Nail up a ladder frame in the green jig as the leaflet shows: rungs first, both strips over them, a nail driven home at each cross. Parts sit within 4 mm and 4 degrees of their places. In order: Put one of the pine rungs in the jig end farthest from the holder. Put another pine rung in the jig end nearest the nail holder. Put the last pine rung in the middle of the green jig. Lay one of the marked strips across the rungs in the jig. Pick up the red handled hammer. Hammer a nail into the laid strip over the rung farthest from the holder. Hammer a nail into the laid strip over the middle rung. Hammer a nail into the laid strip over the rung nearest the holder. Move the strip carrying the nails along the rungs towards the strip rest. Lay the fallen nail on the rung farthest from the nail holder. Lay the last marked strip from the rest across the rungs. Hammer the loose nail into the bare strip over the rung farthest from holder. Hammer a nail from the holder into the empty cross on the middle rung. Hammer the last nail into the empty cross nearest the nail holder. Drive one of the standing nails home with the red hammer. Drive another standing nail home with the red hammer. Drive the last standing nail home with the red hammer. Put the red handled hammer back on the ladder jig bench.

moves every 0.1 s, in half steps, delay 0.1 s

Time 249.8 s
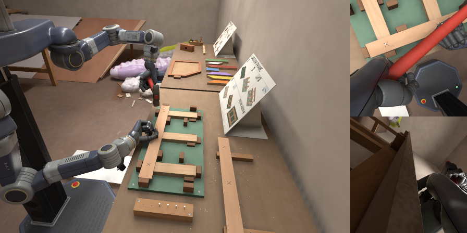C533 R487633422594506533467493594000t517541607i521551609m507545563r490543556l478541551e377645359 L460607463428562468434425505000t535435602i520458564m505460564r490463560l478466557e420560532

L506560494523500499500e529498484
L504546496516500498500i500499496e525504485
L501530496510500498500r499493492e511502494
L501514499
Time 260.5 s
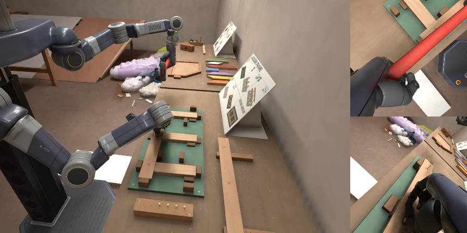C533 R485636422499599514492486599000t517541605i520551608m507544566r490542559l478540553e430624359 L480596513424565495437427527000t535435602i520458564m505460564r490463560l478466557e427556527

hold
Rt501501500i500498498m500500501l501500501
Rt501497501i500503499m499501503r500498503l501500502 Li501499496
Rt501494501i499508499m499500505r500498504l500500503
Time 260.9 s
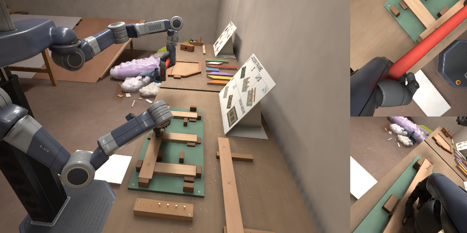C533 R485636422500599514492486599000t517541605i519551608m507544566r490542559l478540554e430624359 L480596513424565495437427527000t535435602i520458564m505460564r490463560l478466557e427556527

Rt501493502i499508500m500500503r500500502l500500503
Rt500494501m500500502r500500502l500500503
Rt500495501m500500502r500500502 Lr499494491
R497500497t500496501r500500502
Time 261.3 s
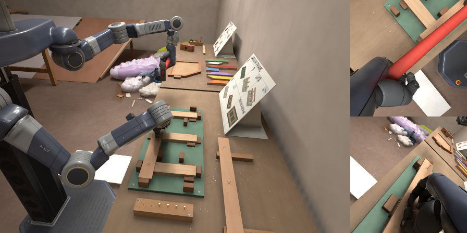C533 R485636423500599514492486599001t517536605i518560608m506544571r490541563l478540557e430624359 L480596513424565495437427527000t535435602i521458564m505460564r491463560l478466557e427556527

Rt500496502m500500502r500500502l500499501 Li500499497
Rm500500502
Rl501499501
Li499499497
Ll500493489
hold
Lr499493492
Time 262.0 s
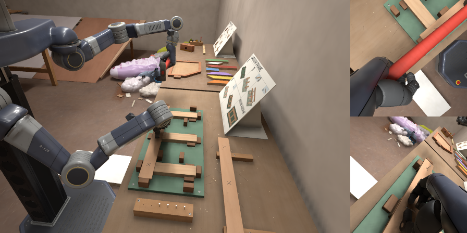C533 R485636423500599514492486599004t517534606i518560608m506544574r490540566l479539560e430624359 L480596513424565495437427527000t535435602i520458564m505460564r490463560l478466557e427556527

Rt501498502
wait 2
Li500499496
R499500499501496501500t500497502 Ll500493490
R499500499501494501500 Li501498497
R501498499500494500500
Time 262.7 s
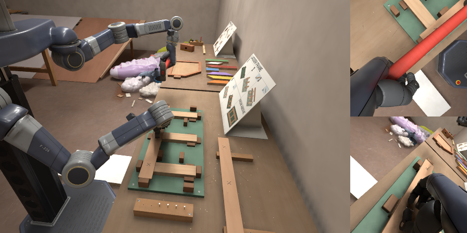C533 R485636423499599514490486599003t518534606i518560608m506544574r490540566l479539560e430623359 L480596513424565495437427527000t535435602i520458564m505460564r490463560l478466557e427556527

R501498499500492500500 Lm500500498
R500500500500492500500
R499500499500494500500 Li500499496
R499502499500496500500t499499501 Lm500499498
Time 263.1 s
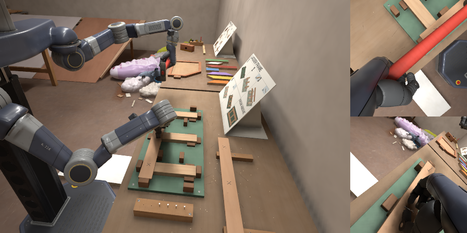C533 R485636423498599513485486598005t518532607i518560608m506544574r490540566l479539560e432621359 L480596513424565495437427527000t535435602i521458564m505460564r490463560l478466557e427556527

R500502500500496500500
R501502499501494501500
R501502499501494501500t499500501
R500504500501496499500t499500500
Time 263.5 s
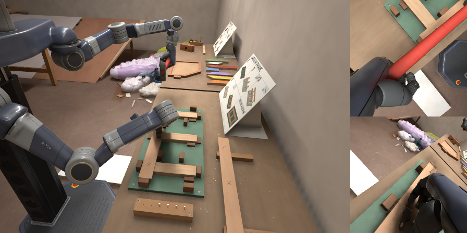C533 R486636423497599514482486597004t518533607i518560608m506544574r490540566l479539560e433620360 L480596513424565495437427527000t535435602i521458564m505460564r490463560l478466557e427556527

hold
R499504499500498500500
R499502499t499499500
hold
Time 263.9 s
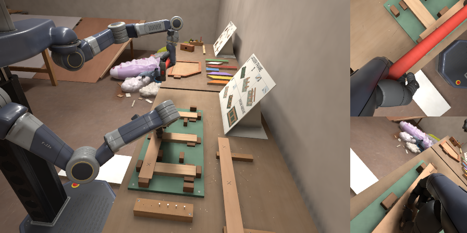C533 R486636423497599514480486597003t518534606i518560608m506544574r490540566l479539560e434620360 L480596513424565495437427527000t535435602i521458564m505460564r490463560l478466557e427556527

Rt499499500 L499496499r500493492
hold
R497502497t499500500
Li499499497
Lm500498498
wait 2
Rt500500501i500498500 Lr499493492
Rt500503501i500495500 Li500499496m500499498
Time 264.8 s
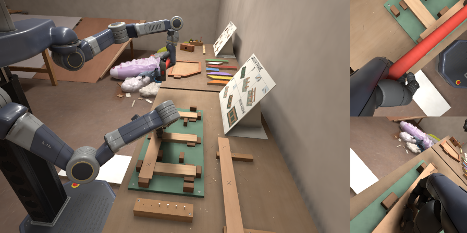C533 R486636423497599514480486597003t517534605i518560608m506544574r490540566l479539560e434620360 L480596513424565495437427527000t535435602i520458564m505459564r491463560l478466557e427556527

Ri501495500
Rt501503501i501495500
Ri501495499 Li501499496l499493491
Rt500501501i500496500
